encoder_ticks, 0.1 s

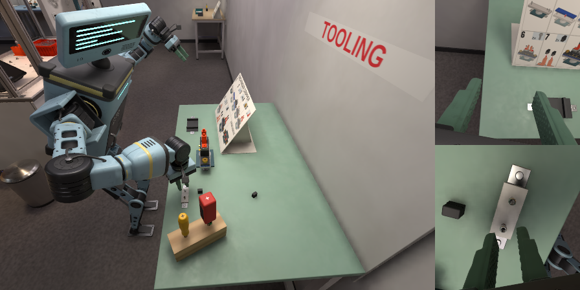R joints 135 67 -122 114 -89 75 103, 438 -365 902, 0 -1 -100, -86 -52 1, 22. L joints 112 80 -44 131 -90 92 42, 426 350 1187, 65 -10 -76, -15 -99 0, 58. Torso joints 422. Base. Camera 544 -894 1590, 5 75 -66, 100 -5 1
3583,2816,657,3348,1037,2900,3224,22,3317,2956,1546,3535,1023,3098,2523,58,422,0,0,2048

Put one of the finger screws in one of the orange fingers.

3550,2802,653,3336,1017,2869,3232,22,3317,2956,1547,3536,1024,3099,2523,58,422,0,0,2048
